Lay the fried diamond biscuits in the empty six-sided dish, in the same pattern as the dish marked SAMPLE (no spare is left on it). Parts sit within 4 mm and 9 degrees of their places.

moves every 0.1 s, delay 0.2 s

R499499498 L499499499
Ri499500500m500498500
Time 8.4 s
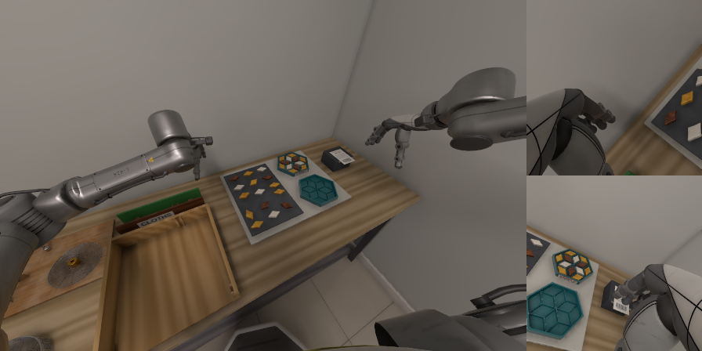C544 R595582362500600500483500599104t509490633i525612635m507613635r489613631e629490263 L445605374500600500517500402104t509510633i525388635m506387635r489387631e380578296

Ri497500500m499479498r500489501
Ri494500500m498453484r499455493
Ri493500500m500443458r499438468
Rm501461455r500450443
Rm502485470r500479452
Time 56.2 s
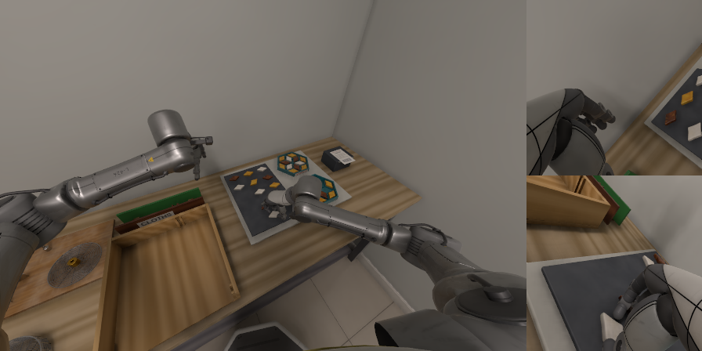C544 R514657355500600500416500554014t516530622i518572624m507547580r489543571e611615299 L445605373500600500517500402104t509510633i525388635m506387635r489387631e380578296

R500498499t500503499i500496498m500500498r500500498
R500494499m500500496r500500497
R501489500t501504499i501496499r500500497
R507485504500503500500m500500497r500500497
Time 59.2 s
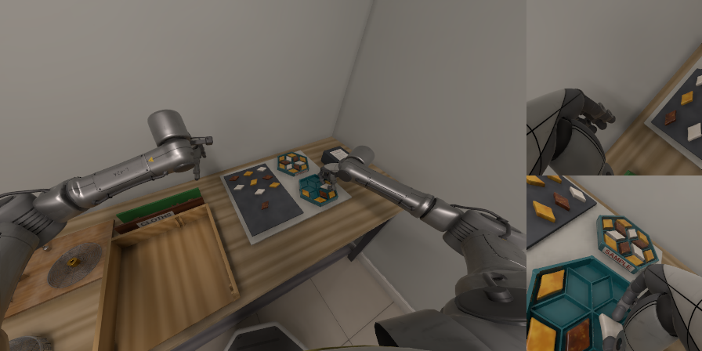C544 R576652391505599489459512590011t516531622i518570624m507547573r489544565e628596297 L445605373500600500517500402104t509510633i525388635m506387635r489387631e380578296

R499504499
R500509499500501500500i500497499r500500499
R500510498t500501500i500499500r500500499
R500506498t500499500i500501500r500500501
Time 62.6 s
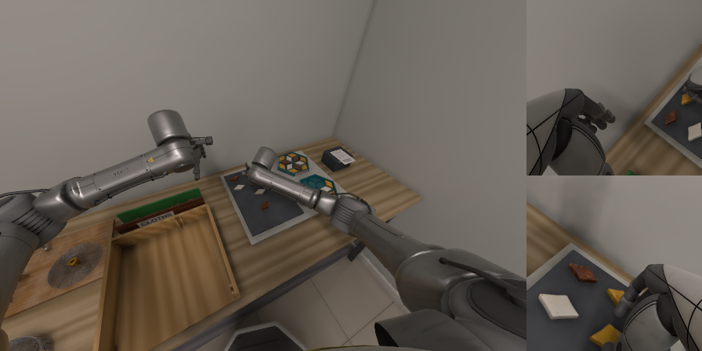C544 R490654402500600500459500591021t515525622i517577624m507547580r489543571e568612322 L445605373500600500517500402104t509510633i525388635m506387635r489387631e380578296

R502499499
hold
hold
R500505499500501500500
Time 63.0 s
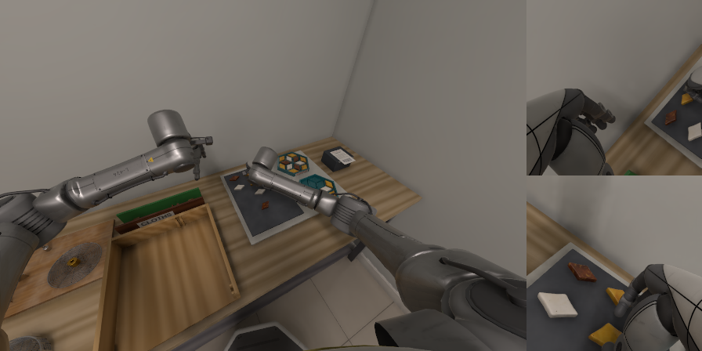C544 R490654402500600500459500591021t515525622i517577624m507547580r489543571e569612322 L445605373500600500517500402104t509510633i525388635m506387635r489387631e380578296

R500510499t500502500i500497500
R501509499t501505500i501494500
R501505499t501505500
Rt501505500i501494500
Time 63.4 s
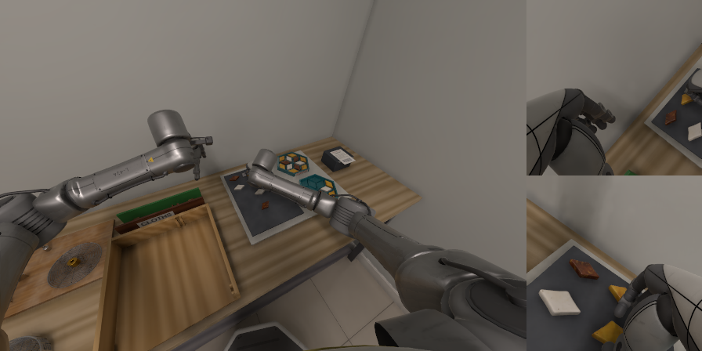C544 R490657402500600500460500592017t516527622i517574624m507547580r489543571e568613321 L445605373500600500517500402104t509510633i525388635m506387635r489387631e381578296

Rt501505500i500494500
R501499499t500501499i500499499
R501499499t500504499i500496498m500500499r500500499
R501494499m500500497r500500497
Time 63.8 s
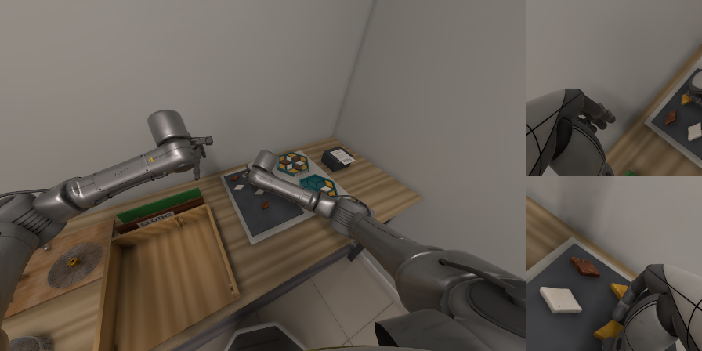C544 R490657402500600500460500592012t516530623i518570625m507547580r489543571e568613321 L445605373500600500517500402104t509510633i525388635m506387635r489387631e380578296

R502489499t500504499m500500496
R507485499501500501500t500504499r500500497
R515484499502500501500t500504499m500500497r500500497
R527485498503500501500t500504499m500500497e527496498
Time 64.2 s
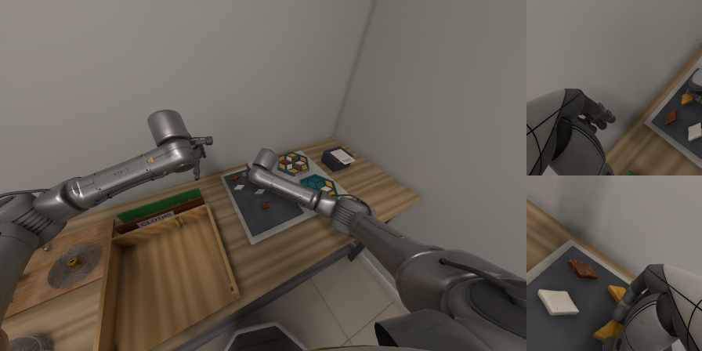C544 R491654402500600501460499592011t516531622i518570624m507547576r489544568e570612322 L445605373500600500517500402104t509510633i525388635m506387635r489387631e381578295

R538487498503499502500t500504499r500501498
R546490497503499502500
R549494497503500501500
R549496497503500501500
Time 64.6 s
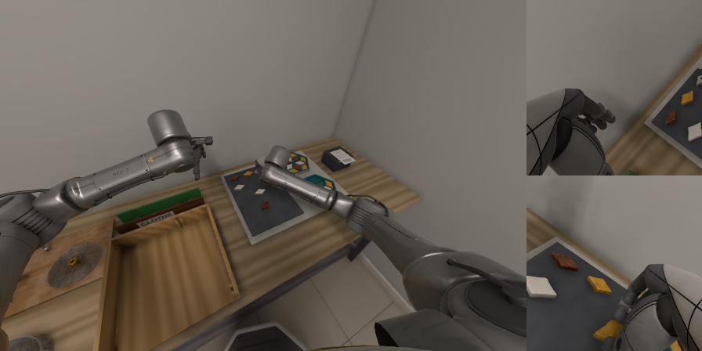C544 R506648402498600505460494591011t516531622i518570624m507547573r489544565e584612319 L445605373500600500517500402104t509510633i525388635m506387635r489387631e380578295

R548497498502499501500
R548499498502500502500
R548500497503500502500
R549502497503500501500
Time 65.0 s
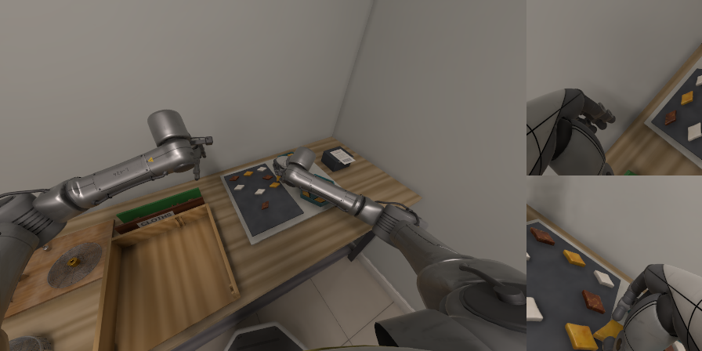C544 R526647401496599509459490591011t516531622i518570624m507547573r489545565e601611311 L445605373500600500517500402104t509510633i525388635m506387635r489387631e380578296

R548503498503499501500
R541505498503499501500e527492483
R533506498503500501500e521494485
R522507498502500501500
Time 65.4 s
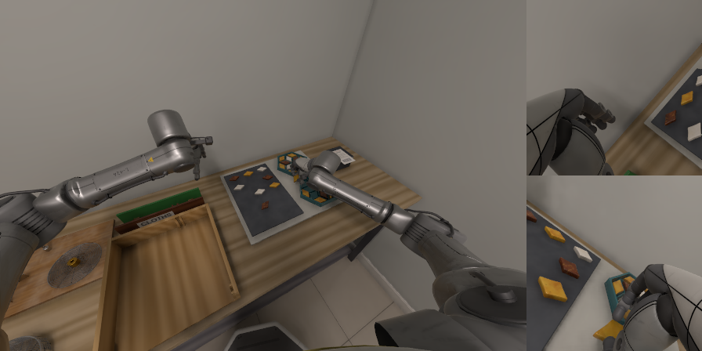C544 R546649401494599514459485590011t516531622i518570624m507547573r489545565e615608302 L445605373500600500517500402104t509510633i525388635m506387635r489387631e380578296

R513507498502500501500
R505503499
hold
R499499499
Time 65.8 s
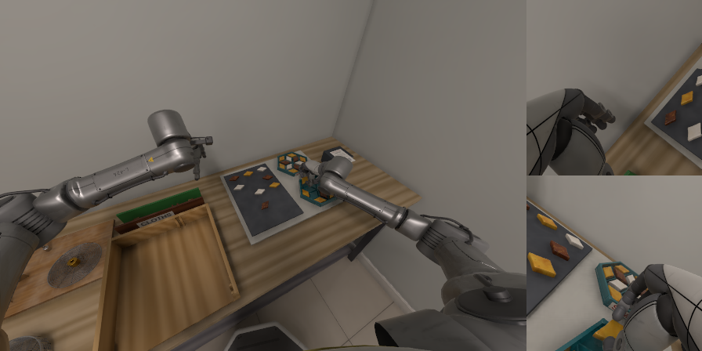C544 R553652401492598517459482589011t516531622i518570624m507547573r489545565e619608298 L445605373500600500517500402104t509510633i525388635m506387635r489387631e380578296

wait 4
R498499498
Rt500504499r500500499
Rt500504499
Rt500504499
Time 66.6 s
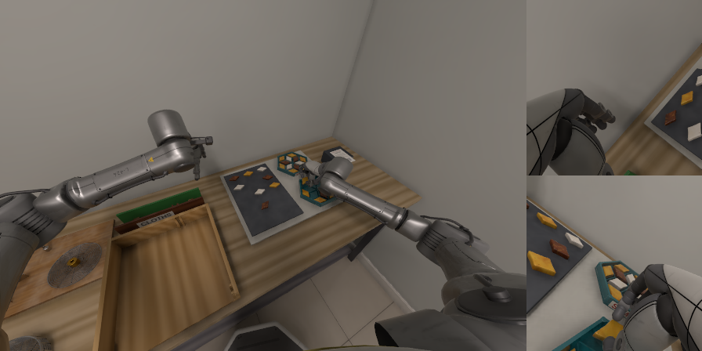C544 R552652400492598517459482589011t516531622i518570624m507547573r489545565e619608298 L445605373500600500517500402104t509510633i525388635m506387635r489387631e380578296

Rt500504499
R500501499t500504499
R500506499t499504499
R499509499500499500500t500502499i501498499
R499508499t500500499i500499500
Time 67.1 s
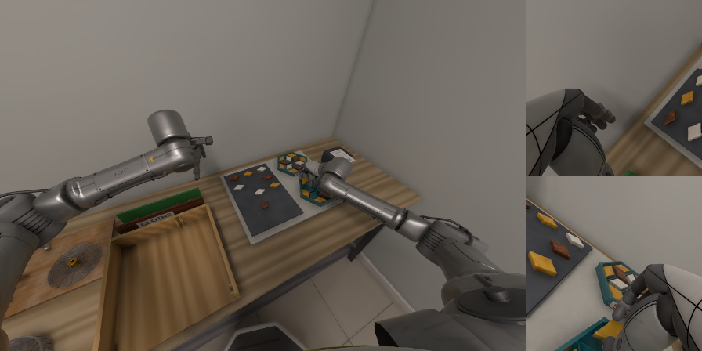C544 R552653400492598517459482589011t516531622i518570624m507547573r489545564e619609298 L445605373500600500517500402104t509510633i525388635m506387635r489387631e380578296

R500504499t500499500i500501500
R500501499
R500496499t500498501i500502500
R499491499t499495500i499505500m500500503r500499503
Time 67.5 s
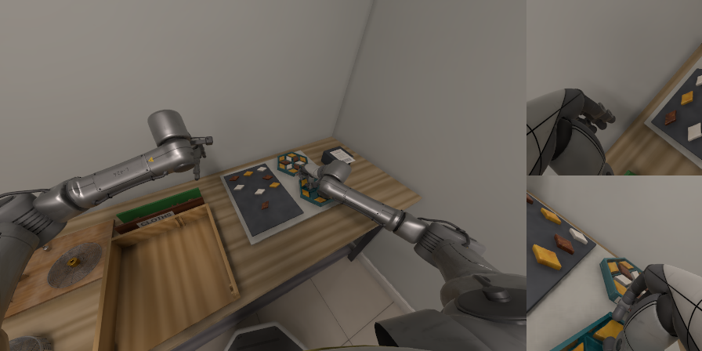C544 R552656400492598516458482589012t516530622i518570624m507547573r489545564e618610297 L445605373500600500517500402104t509510633i525388635m506387635r489387631e380578296

R495486501500499499500i499506500m500500505r500499505
R488485505498496499500m500500505r500499505
R478486510497493499500i500501500m500500504r500500504
R466489516497492498500
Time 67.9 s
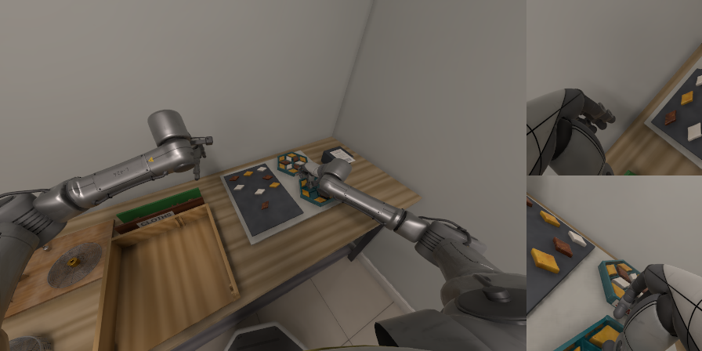C544 R551652401492598516457482589019t516526622i517576624m507547577r489543568e618607300 L445605373500600500517500402104t509510633i525388635m506387635r489387631e380578296

R457492520497491498500
R453494522497491498500
R451496522497491498500
R451498522497491497500
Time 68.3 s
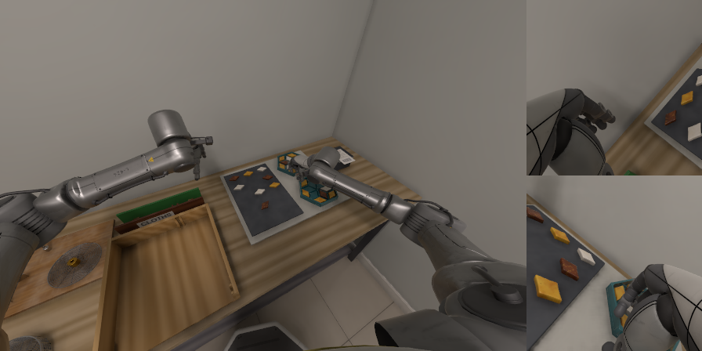C544 R536649408493599510446488583020t515525622i517576624m507547580r489544571e606602315 L445605373500600500517500402104t509510633i525388635m506387635r489387631e380578296

R452500522497491497500
R451501523498491498500
R455503521498492498500
R462505517498492497500
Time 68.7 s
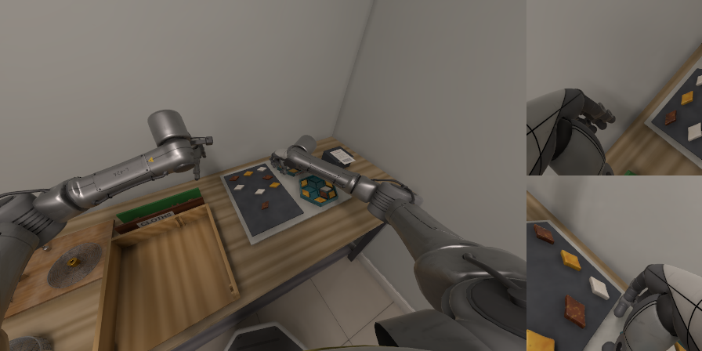C544 R516649418496600504435494576020t515525622i517576624m507547580r489544571e584597329 L445605373500600500517500402104t509510633i525388635m506387635r489387631e380578296

R472507512499493497500
R483507507499495498500
R492505503500497499500
R498502500500498500500
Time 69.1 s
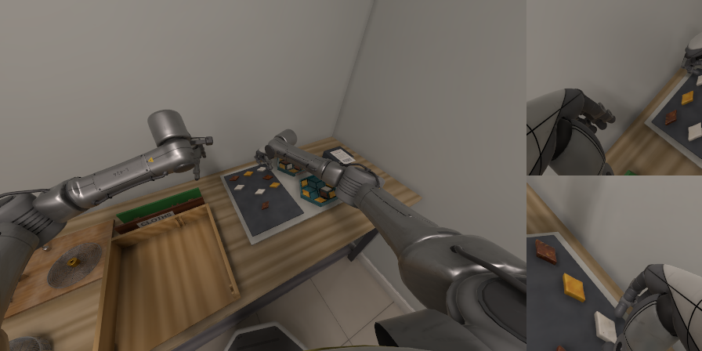C544 R501652425500600500426500568020t515525622i517576624m507547580r489544571e566591335 L445605373500600500517500402104t509510633i525388635m506387635r489387631e381578295

R501500498
hold
hold
hold
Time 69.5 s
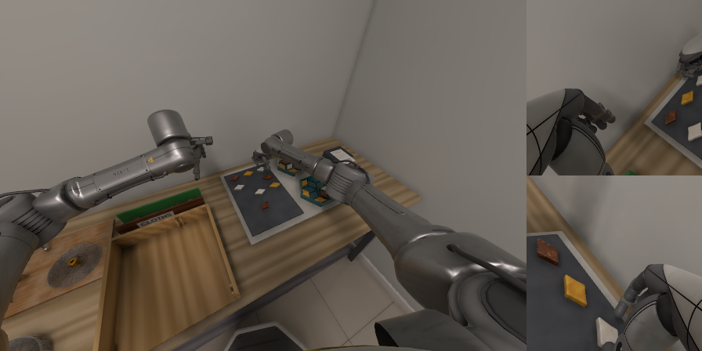C544 R500654426500600500425500566020t515525622i517576624m507547580r489544571e563591335 L445605373500600500517500402104t509510633i525388635m506387635r489387631e380578295

hold
R501499498
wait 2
R501498498
hold
R501500498
R501505498
R501509498t500502500i500498500
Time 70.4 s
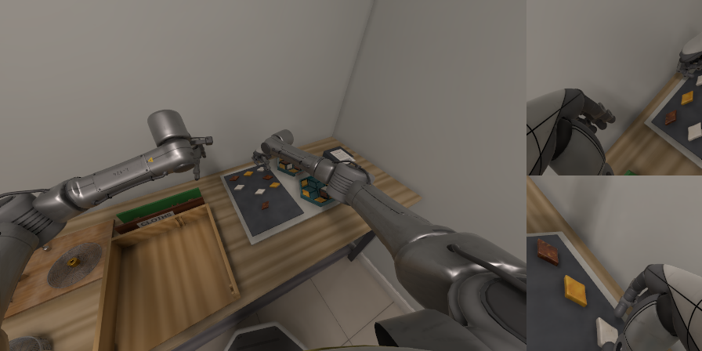C544 R500654426500600500425500566020t515525622i517576624m507547580r489544571e564591335 L445605373500600500517500402104t509510633i525388635m506387635r489387631e380578295

R500508498t501505500i501494500
R501504498
R501501498t501505500i501494500
Rt501505500i501494500
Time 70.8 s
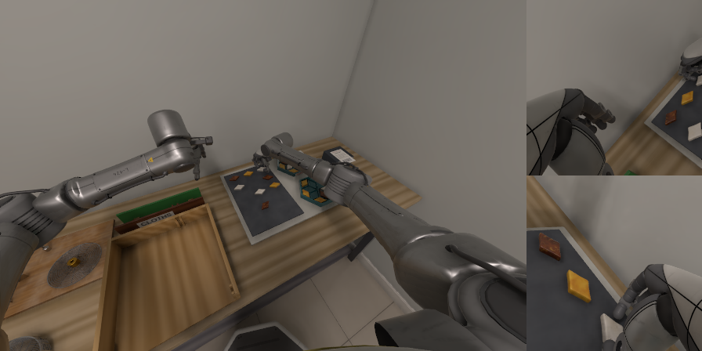C544 R500657426500600500425500566014t516529622i518571624m507547580r489544571e562592335 L445605373500600500517500402104t509510633i525388635m506387635r489387631e380578295

Rt500501500i500498499
R501498498t500503499i500497498m500500498r500500498
R501494498m500500496r500500497
R501489498501501500500t500505499i500496499r500500497
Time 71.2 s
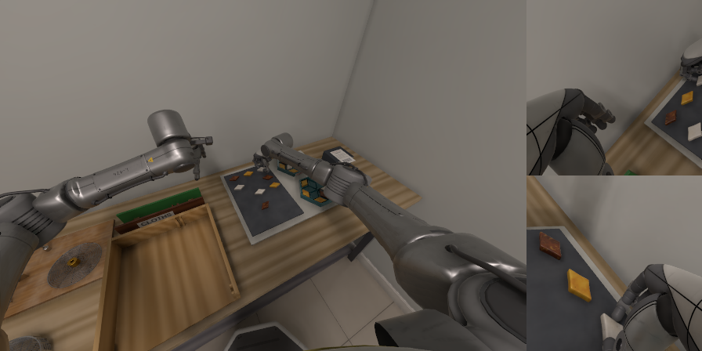C544 R500657426500600500425500566012t516530622i518569624m507547579r489544571e562592335 L445605373500600500517500402104t509510633i525388635m506387635r489387631e380578295

R504486497501506500500m500500497r500500497
R508486495500511500500i501496499m500500497r500501497
R516487492500514500500
R522489490500516500500e526506493
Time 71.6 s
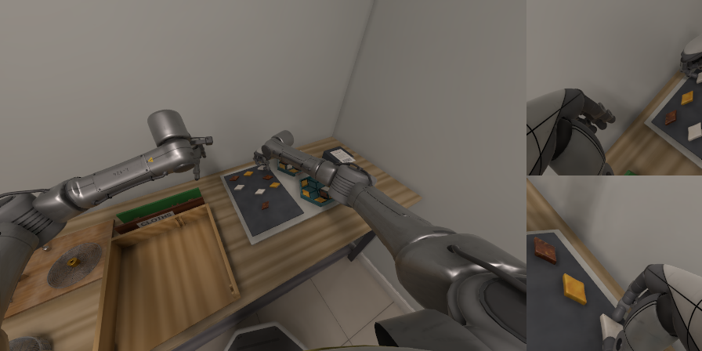C544 R502652425500600500431500572011t516530623i518570624m507547575r489544566e568593334 L445605373500600500517500402104t509510633i525388635m506387635r489387631e380578295

R527492488500518501500e529507491
R529494487500518500500e526509489
R530495487500517500500
R530496488500517500500
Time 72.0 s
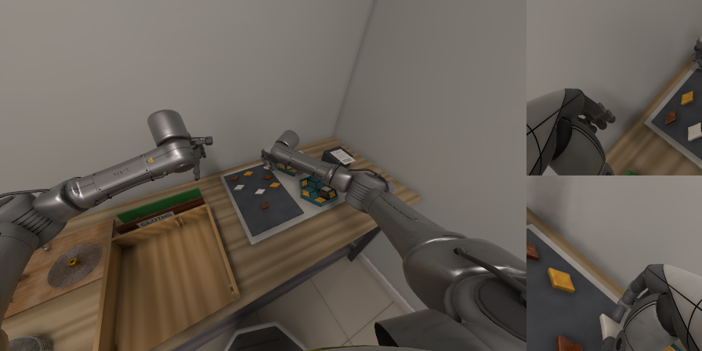C544 R512649421500600501451499587011t516531623i518569624m507547574r489545565e581597330 L445605373500600500517500402104t509510633i525388635m506387635r489387631e380578295

R529497488499518500500
R529498487499518500500
R529498487500517500500
R530499487500517500500
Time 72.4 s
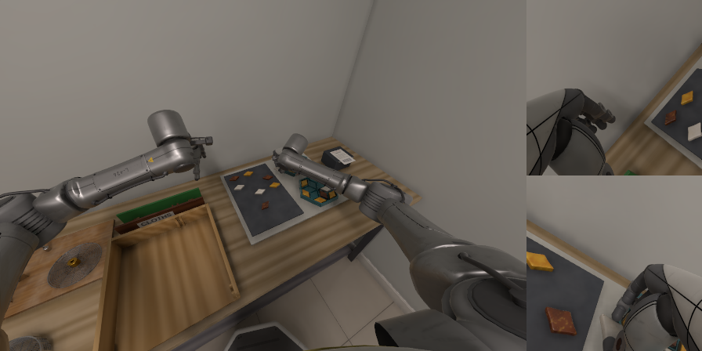C544 R525648416499600500476500597011t516531623i518570624m507547574r489545565e590601324 L445605373500600500517500402104t509510633i525388635m506387635r489387631e380578295

R529499487499517499500
R529500488499518499500
R529500488500518500500
R529501487500517500500
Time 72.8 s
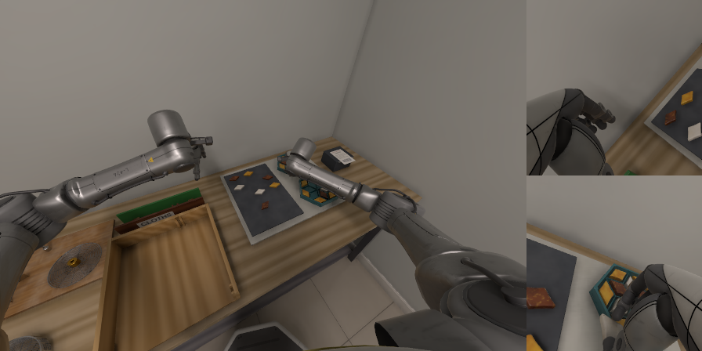C544 R537648411500600500501500600011t516531623i518570624m507547574r489545565e596605318 L445605373500600500517500402104t509510633i525388635m506387635r489387631e380578296

R529501487500517499500
R529502488499518499500e507504492
R529504488499518499500e507503493
R528504488500517500500
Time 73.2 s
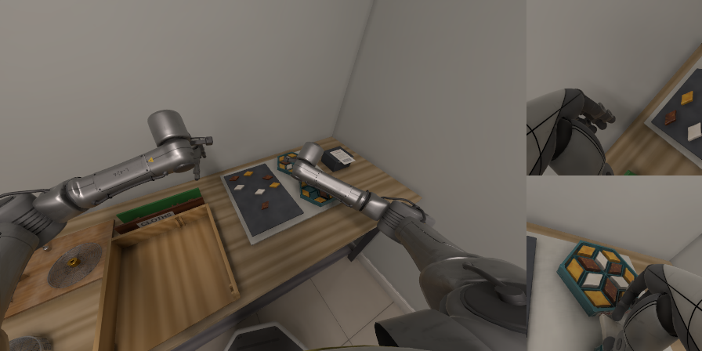C544 R550649406499600501528500596011t516531623i518570624m507547574r489545565e601608313 L445605373500600500517500402104t509510633i525388635m506387635r489387631e380578296

R525505489500517500500
R520505491499516499500
R512506494499513499500
R506505496500509499500
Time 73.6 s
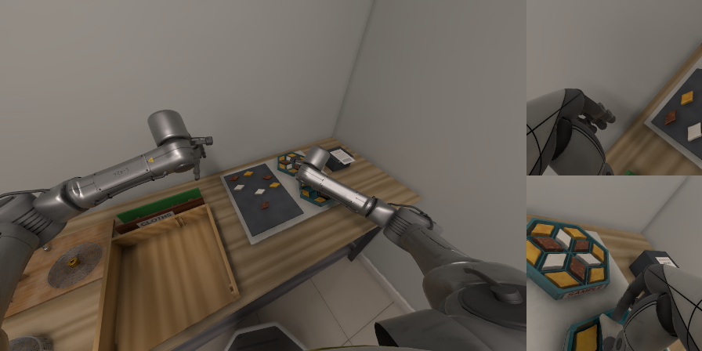C544 R561651402499600500551500586011t516531623i518570624m507547574r489545565e603611309 L445605373500600500517500402104t509510633i525388635m506387635r489387631e380578296

R503502498500505499500
hold
hold
hold
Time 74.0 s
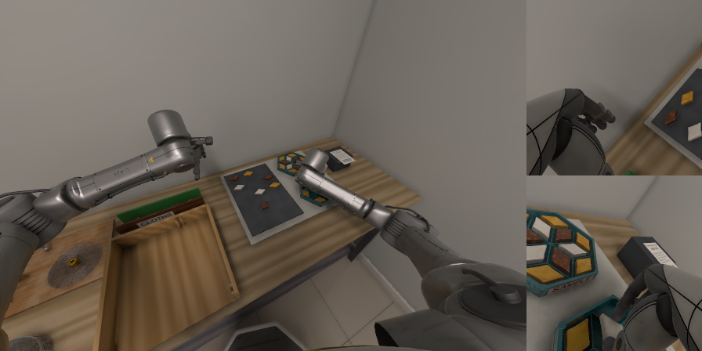C544 R563653401500600500558500581011t516531623i518569624m507547574r489545565e602612309 L445605373500600500517500402104t509510633i525388635m506387635r489387631e380578296

R499499499
hold
R498499500
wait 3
R500505499
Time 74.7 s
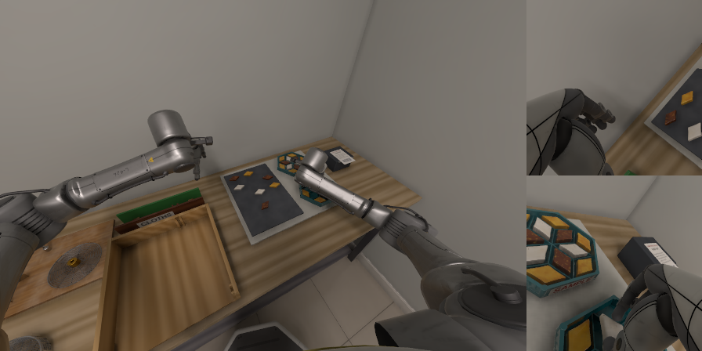C544 R562653401500600500558500582011t516531623i518569624m507547574r489545565e601612309 L445605373500600500517500402104t509510633i525388635m506387635r489387631e380578296

R500509499500501501500t500503499i500497499m500500499r500500499
R500509498t500501500i500499500r500500499
R500506499t500499500i500501500m500500501r500500501
R500503499m500500501r500500501
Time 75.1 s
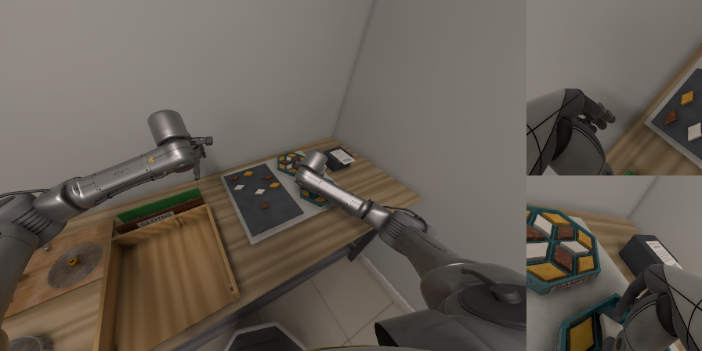C544 R562655402500600500559500581011t516531623i518570624m507547573r489545565e601614309 L445605373500600500517500402104t509510633i525388635m506387635r489387631e380578296

Rt500498500i500502500
R500494498t499496500i499505500m500500503r500499503
R499488498t499495500i499506500m500500504r500499504
R492485497500497500500i499504499m500500505r500499504
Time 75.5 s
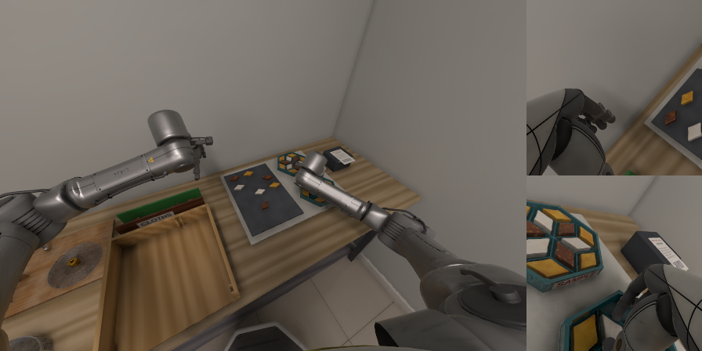C544 R562657401499600500559500581014t516529623i518571624m507547574r489545566e601614309 L445605373500600500517500402104t509510633i525388635m506387635r489387631e380578296

R483486496500493500500
R471488493500491499500r500500502e493497507
R460490490500490500500e488499509
R453493489500489500500e483501509
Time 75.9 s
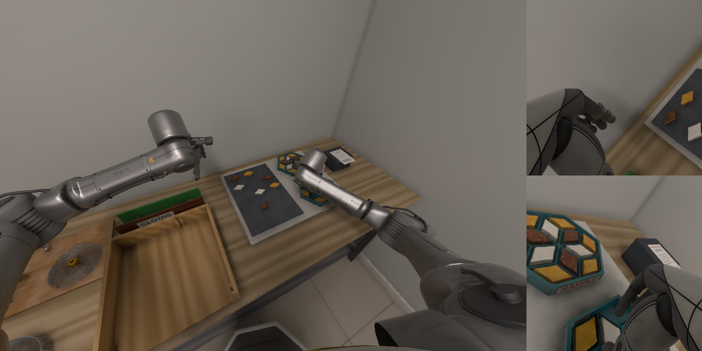C544 R557651400500600500553500585020t515525623i517576623m507547579r489543570e600613310 L445605373500600500517500402104t509510633i525388635m506387635r489387631e380578296

R451496488500489500500m500500501
R450497488500489500500
R451498488500489500500
R451499488500489501500e476502509
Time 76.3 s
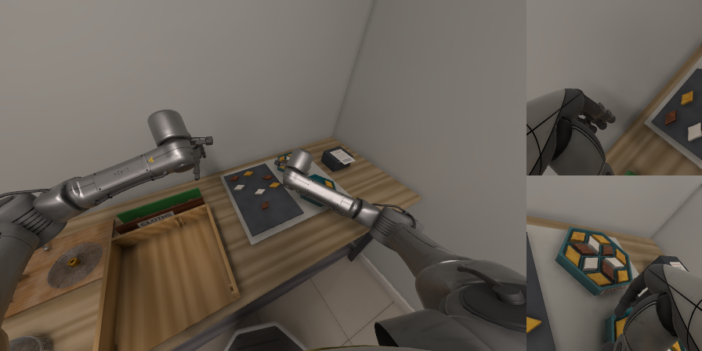C544 R538649396500600500539500592021t515525623i517576623m507547580r489543571e592614313 L445605373500600500517500402104t509510633i525388635m506387635r489387631e380578296

R450500488500489501500e475501509
R451502488500489500500e474501508
R453503488500489500500
R458505489500489501500
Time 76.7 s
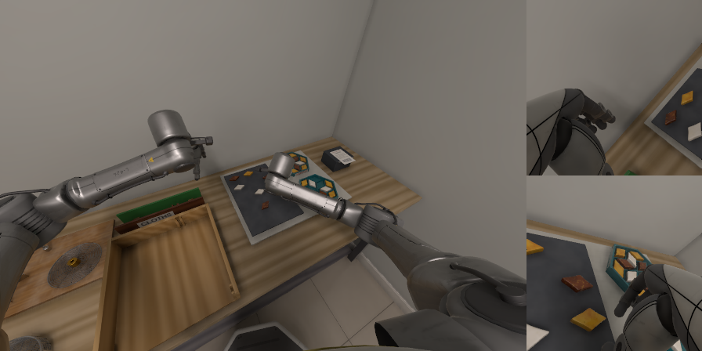C544 R516649391500600500524500597021t515525623i517576623m507547580r489543571e581615317 L445605373500600500517500402104t509510633i525388635m506387635r489387631e380578296

R466506491500490501500
R478507494500492501500
R487507496500494501500
R495504498
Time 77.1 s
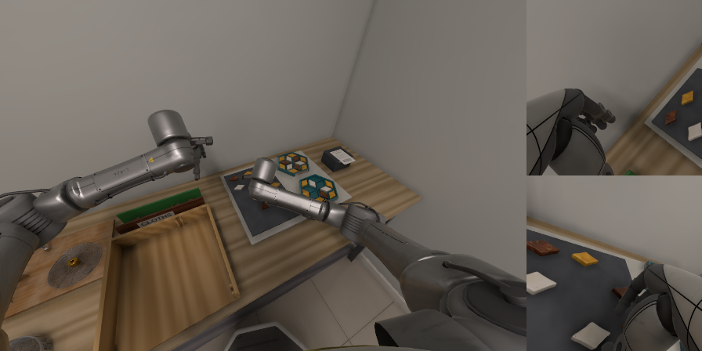C544 R500652387500600500509500600021t515525623i517576623m507547580r489543571e574616318 L445605373500600500517500402104t509510633i525388635m506387635r489387631e381578296

R499501499500499500500
R501499499
hold
hold
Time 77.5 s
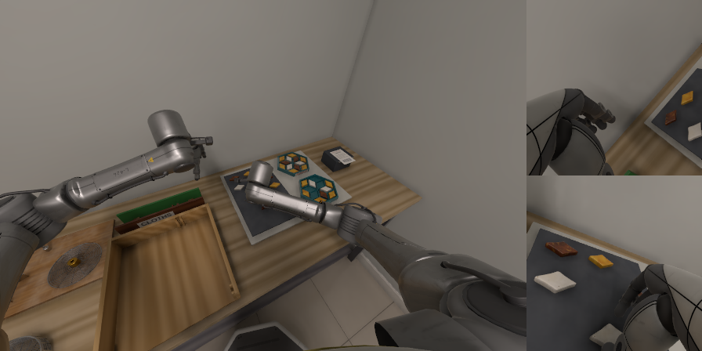C544 R497654387500600500504500600021t515525623i517576623m507547580r489543571e573616318 L445605373500600500517500402104t509510633i525388635m506387635r489387631e380578296

hold
R502499499
R503499499
hold
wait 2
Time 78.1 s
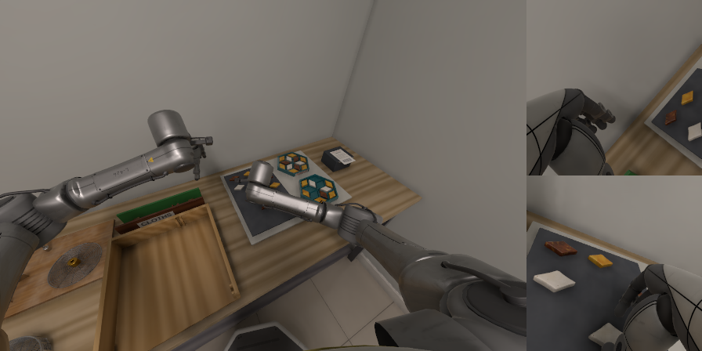C544 R498654387500600500505500600021t515525623i517576623m507547580r489543571e574617317 L445605373500600500517500402104t509510633i525388635m506387635r489387631e380578296

R500505499
R500510499t500502500i500499500
R500509499t501506499i501495500
R500504500
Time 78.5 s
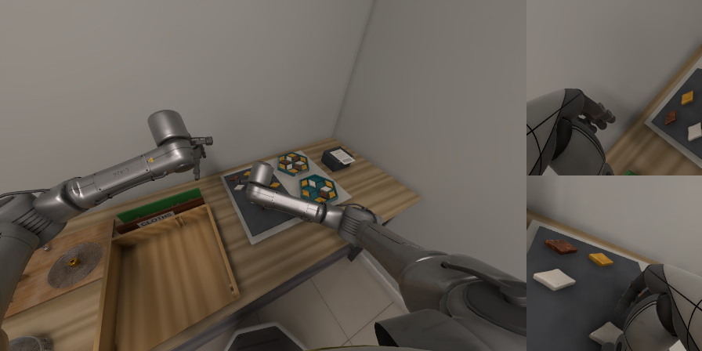C544 R498656387500600500504500600020t515525623i517576623m507547580r489543571e573617317 L445605373500600500517500402104t509510633i525388635m506387635r489387631e380578296

Rt501505500i501495500
Rt500504500i500495500
Rt500501500
Rt500502499i500498499m500500499r500500499
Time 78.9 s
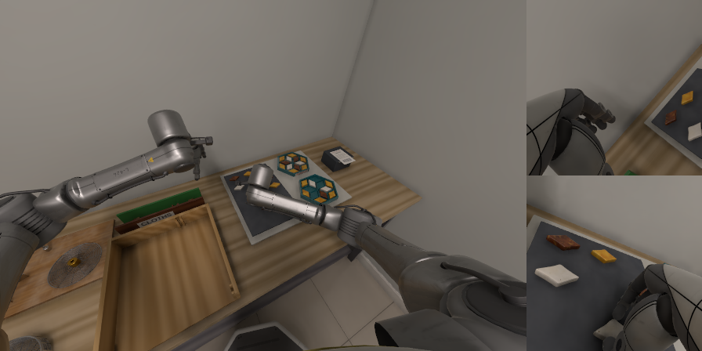C544 R498657387500600500504500600012t516531622i518571624m507547580r489543571e573618316 L445605373500600500517500402104t509510633i525388635m506387635r489387631e380578296

R501495499t500503499i500498499m500500497r500500497e501496504
R502489499t500505499i500497499m500500496e503494505
R507484499500497500500r500500497
R515484498499494500500t500504499m500500497r500500497
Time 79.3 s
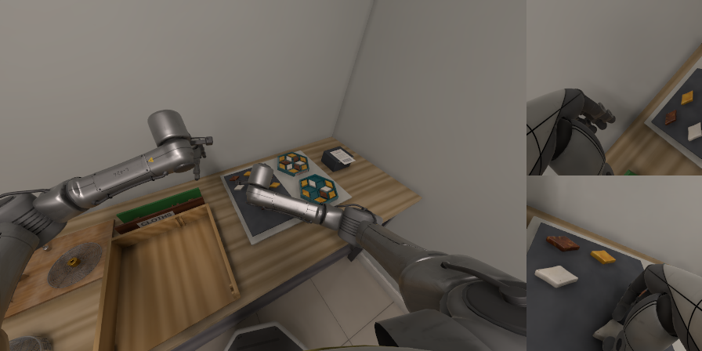C544 R498655387500600500504500600011t516531622i518570624m507547577r489543569e574616317 L445605373500600500517500402104t509510633i525388635m506387635r489387631e381578296

R528486498498493500500i501496498m500500497
R539488497497492500500r500501498
R546490497497491500500
R548493497498491500500e546486490
